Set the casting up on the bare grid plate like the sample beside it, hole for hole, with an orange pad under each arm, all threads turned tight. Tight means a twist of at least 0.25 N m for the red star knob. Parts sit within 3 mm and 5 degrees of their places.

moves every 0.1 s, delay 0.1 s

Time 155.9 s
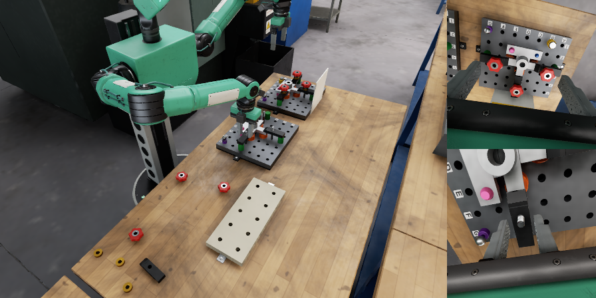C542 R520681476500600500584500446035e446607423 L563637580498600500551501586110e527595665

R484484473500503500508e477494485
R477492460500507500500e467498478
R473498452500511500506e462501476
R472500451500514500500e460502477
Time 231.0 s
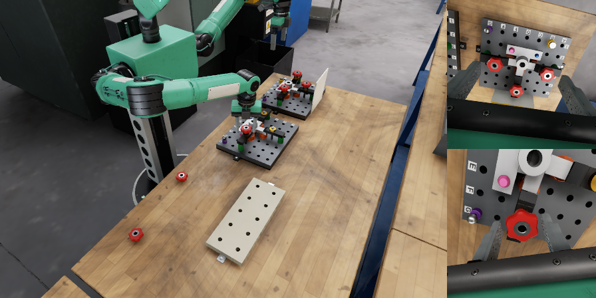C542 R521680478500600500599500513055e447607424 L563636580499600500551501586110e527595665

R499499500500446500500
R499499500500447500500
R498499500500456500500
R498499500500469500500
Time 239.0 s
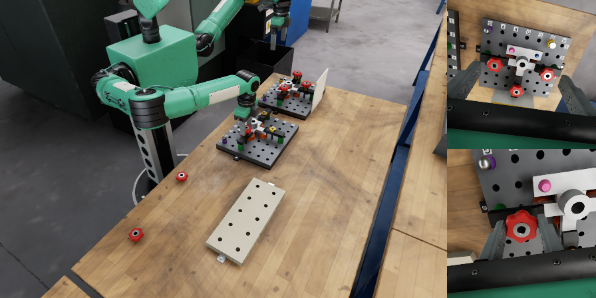C542 R521680478500600500564500577044e448611423 L563636580499600500551501586110e527595665

R498499499500555500500
R498499499500555500500e500488505
R498499499500556500500
R498499499500555500500
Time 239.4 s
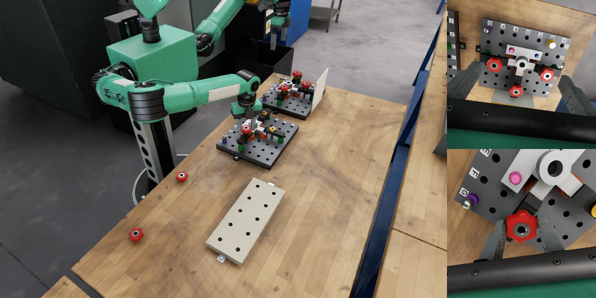C542 R521680478500600500600500504044e448605425 L563637580498600500551501586110e527595665

R498499499500555500500e500487506
R498499499500555500500
R498499499500555500500
R497499499500554500500e500485508
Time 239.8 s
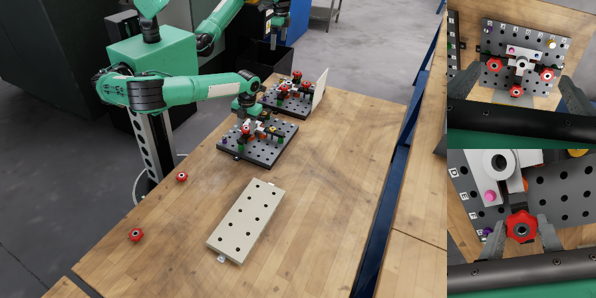C542 R521680478500600500570500428044e447600427 L563636580498600500551501586110e527595665

R497499499500555500500
R497499499500555500500
R497499500500555500500e501484511
R497499500500555500500
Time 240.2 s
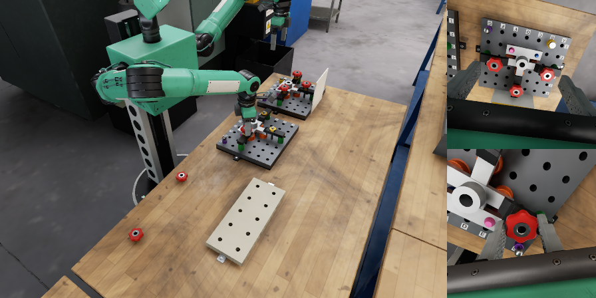C542 R522680478500600500493500400044e447593431 L563636580498600500551501586110e527595665

R497498500500555500500
R497498500500554500500e501482515
R497498500500554500500
R497498500500556500500
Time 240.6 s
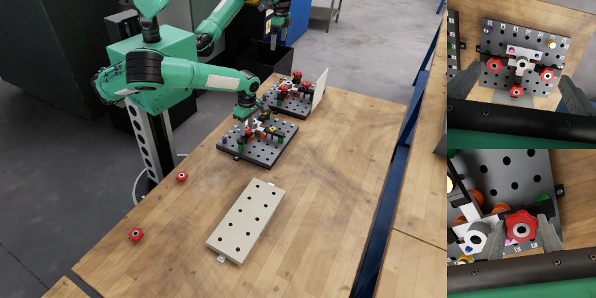C542 R521681478500600500422500438044e448585438 L563636580498600500551501586110e527595665

R498498501501555500500
R498498501501555500500e502481522
R498498501500555500500
R498498501500555500500
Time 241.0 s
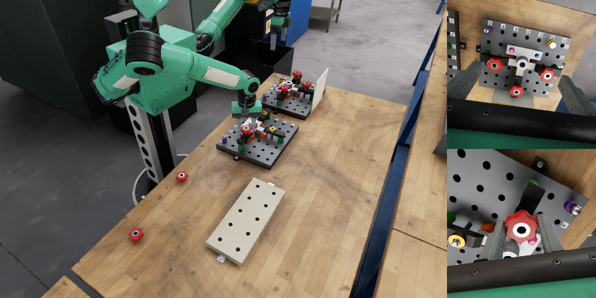C542 R521681478500600500401500517044e448576447 L563636580499600500551501586110e527595665

R498498500500552500500
R499498500500542500500
R499498500500530500500
R499498500500516500500
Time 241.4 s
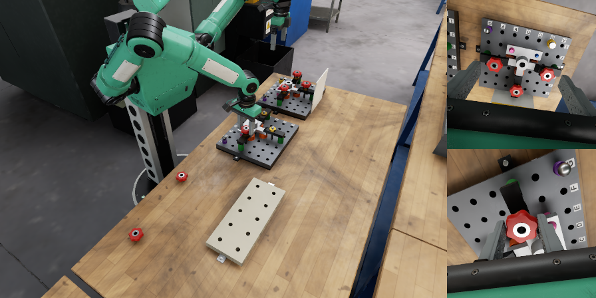C542 R521681478500600500436500577044e449570456 L563636580499600500551501586110e527595665

hold
hold
R499498500500500500511
R499499500500496500500
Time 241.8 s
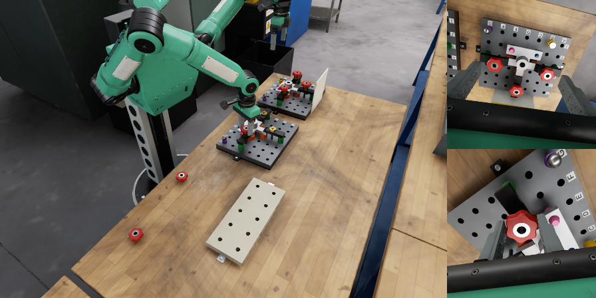C542 R521681478500600500443500582044e449570456 L563636580498600500551501586110e527595665

R499499500500477500500
R499499500500456500500
R499499500500447500500
R499499501500444500500
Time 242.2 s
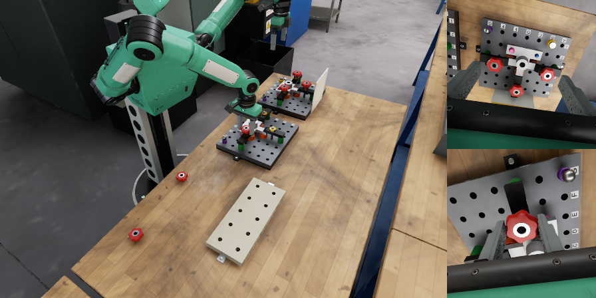C542 R521680478500600500408500540055e448575448 L563636580498600500551501586110e527595665

R498500500500444500500
R498500500500445500500
R498500500500446500500
R498499500500446499500
